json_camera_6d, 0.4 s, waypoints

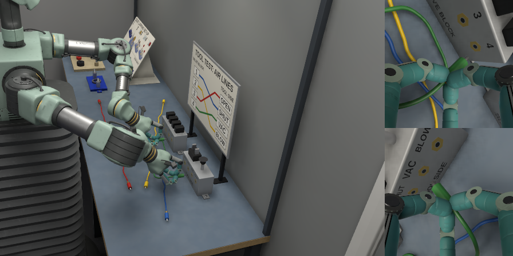R -59 179 1476, 57 54 62, -74 67 9, 2, tips 0 -5 129, 10 4 133, -10 4 133. L -146 51 1674, 57 54 62, 74 -67 -10, 2, tips 0 6 128, 10 -3 133, -10 -3 133. Base. Camera 974, 9 -85 -52
{"right": {"position": [-0.059, 0.179, 1.476], "rotation": [0.366, 0.508, -0.780, -0.739, 0.668, 0.088], "gripper": 0.002, "thumb": [0.000, -0.005, 0.129], "index": [0.010, 0.004, 0.133], "middle": [-0.010, 0.004, 0.133]}, "left": {"position": [-0.146, 0.051, 1.674], "rotation": [-0.359, -0.512, 0.780, 0.737, -0.668, -0.100], "gripper": 0.002, "thumb": [0.000, 0.006, 0.128], "index": [0.010, -0.003, 0.133], "middle": [-0.010, -0.003, 0.133]}, "base": [0.000, 0.000, 0.000]}

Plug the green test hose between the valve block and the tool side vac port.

{"right": {"position": [-0.037, 0.180, 1.483], "rotation": [0.435, 0.503, -0.747, -0.740, 0.672, 0.022], "gripper": 0.000, "thumb": [0.000, 0.002, 0.125], "index": [-0.009, -0.004, 0.117], "middle": [0.009, -0.005, 0.117]}, "left": {"position": [-0.125, 0.052, 1.682], "rotation": [-0.407, -0.500, 0.764, 0.721, -0.690, -0.067], "gripper": 0.000, "thumb": [0.000, 0.000, 0.125], "index": [-0.010, 0.005, 0.116], "middle": [0.009, 0.006, 0.116]}, "base": [0.000, 0.000, 0.000]}
